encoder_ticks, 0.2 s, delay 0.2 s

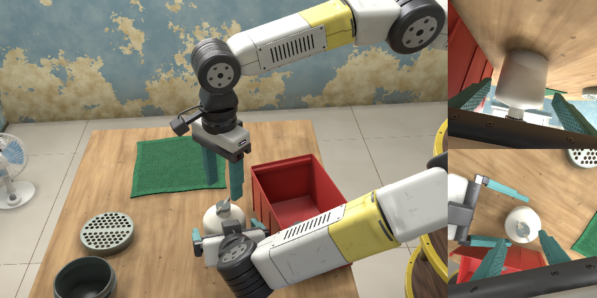R joints -29 67 -26 40 15 79 149, 759 80 169, 0 0 -100, 70 -71 1, 58. L joints 31 71 30 64 26 58 -116, 762 107 72, 15 -85 -50, 98 18 0, 110. Camera 723 835 797, 3 -81 -58, -100 0 -6
1722,2807,1751,2499,2219,2945,3748,58,2402,2852,2391,2774,2349,2713,734,110

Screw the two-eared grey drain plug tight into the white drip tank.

1695,2723,1742,2578,2208,2956,3740,58,2438,2776,2373,2771,2361,2802,754,110
